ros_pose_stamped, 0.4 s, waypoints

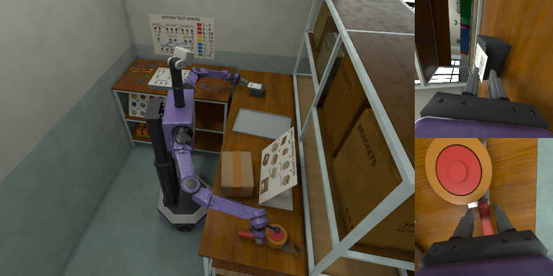R 477 -660 44, 16 -4 -99, -21 -98 0, 46. L 557 678 82, 93 -23 -28, -26 10 -96, 24. Base. Camera 225 -1143 1276, -1 69 -72, 100 0 -1
right_pose: {position: {x: 0.4772, y: -0.6600, z: 0.0443}, orientation: {x: 0.991, y: -0.103, z: 0.082, w: 0.009}}
right_gripper: {position: 0.0463}
left_pose: {position: {x: 0.5574, y: 0.6776, z: 0.0821}, orientation: {x: -0.483, y: 0.638, z: -0.465, w: 0.378}}
left_gripper: {position: 0.0240}
base: {forward: 0.0000, left: 0.0000, turn_left: 0.000}

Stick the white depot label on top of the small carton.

right_pose: {position: {x: 0.4776, y: -0.6596, z: 0.0800}, orientation: {x: 0.991, y: -0.103, z: 0.082, w: 0.009}}
left_pose: {position: {x: 0.5787, y: 0.6718, z: 0.0788}, orientation: {x: -0.485, y: 0.638, z: -0.463, w: 0.379}}
